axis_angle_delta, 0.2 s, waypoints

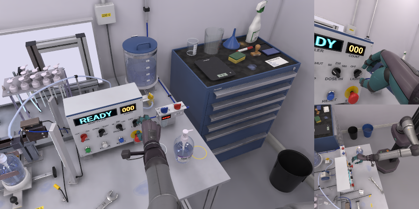R 654 241 1049, 78 8 -62, 59 -42 69, 25, tips 15 27 124, 23 67 126, 6 67 125, -10 40 65, -21 40 57. Camera 29 418 1756, 69 -28 -67, -37 -93 0

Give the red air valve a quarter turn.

position: 1.5 -4.5 1.2; rotation: -0.69 0.72 0.08 12.2; gripper: 2.6; thumb: 0.0 0.0 0.0; index: 0.0 0.0 0.0; middle: 0.0 0.0 0.0; ring: 0.0 0.0 0.0; little: 0.0 0.0 0.1
